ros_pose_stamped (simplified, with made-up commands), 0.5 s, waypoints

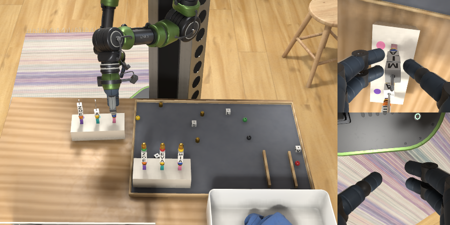R 73 -199 505, 0 0 -100, 100 0 0, 27, tips 0 -23 145, 12 22 147, -12 22 147. L 515 223 939, 0 0 -100, 71 70 0, 22, tips 0 20 146, 12 -19 147, -12 -19 146. Base. Camera 1283 1043 2102, -54 -42 -73, -63 78 2
right_pose: {position: {x: 0.0733, y: -0.1989, z: 0.5053}, orientation: {x: 0.706, y: 0.708, z: -0.001, w: 0.002}}
right_gripper: {position: 0.0274}
right_thumb: {thumb_x: 0.0000, thumb_y: -0.0229, thumb_z: 0.1455}
right_index: {index_x: 0.0115, index_y: 0.0216, index_z: 0.1467}
right_middle: {middle_x: -0.0115, middle_y: 0.0216, middle_z: 0.1467}
left_pose: {position: {x: 0.5154, y: 0.2228, z: 0.9393}, orientation: {x: -0.387, y: -0.922, z: 0.000, w: 0.001}}
left_gripper: {position: 0.0224}
left_thumb: {thumb_x: 0.0000, thumb_y: 0.0203, thumb_z: 0.1460}
left_index: {index_x: 0.0115, index_y: -0.0192, index_z: 0.1466}
left_middle: {middle_x: -0.0115, middle_y: -0.0191, middle_z: 0.1462}
base: {forward: 0.0000, left: 0.0000, turn_left: 0.000}

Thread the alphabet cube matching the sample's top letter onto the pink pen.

right_pose: {position: {x: 0.0734, y: -0.1993, z: 0.5052}, orientation: {x: 0.705, y: 0.709, z: -0.002, w: 0.004}}
right_gripper: {position: 0.0272}
right_thumb: {thumb_x: 0.0000, thumb_y: -0.0231, thumb_z: 0.1456}
right_index: {index_x: 0.0115, index_y: 0.0212, index_z: 0.1471}
right_middle: {middle_x: -0.0115, middle_y: 0.0212, middle_z: 0.1471}
left_gripper: {position: 0.0081}
left_thumb: {thumb_x: 0.0000, thumb_y: 0.0115, thumb_z: 0.1454}
left_index: {index_x: 0.0115, index_y: -0.0114, index_z: 0.1467}
left_middle: {middle_x: -0.0115, middle_y: -0.0128, middle_z: 0.1463}
base: {forward: 0.0000, left: -0.0008, turn_left: 0.000}
